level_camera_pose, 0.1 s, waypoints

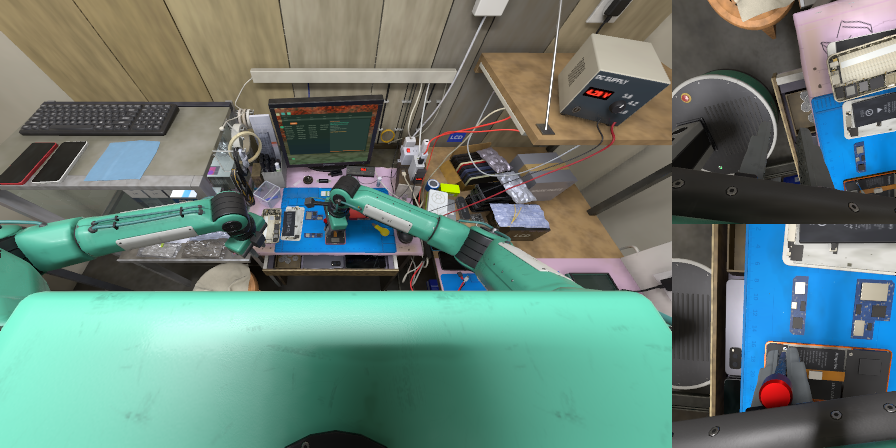R -28 701 374, -26 96 -8, -23 1 97, 6. L -237 631 273, 0 100 0, 41 0 91, 26. Base. Head 0 60. Camera 765, 0 87 50, 100 0 0
R493675343474596492477501597006 L441658318500600500541500591026 B500500500 E500500

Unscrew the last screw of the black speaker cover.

R493676343473596494484502599000 E498499
